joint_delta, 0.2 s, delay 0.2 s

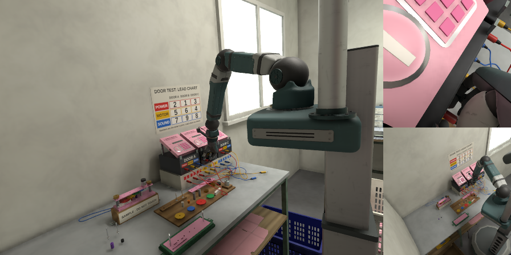R joints 29 66 90 13 79, 560 -238 108, 32 50 -81, -15 -81 -56, 11, tips 17 28 107, 17 65 108, 7 44 66. Torso joints 841. Camera -75 733 527, 58 -79 -18, -81 -57 -10

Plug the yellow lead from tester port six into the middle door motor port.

R510477526498499499t500500500i500500500m500500508
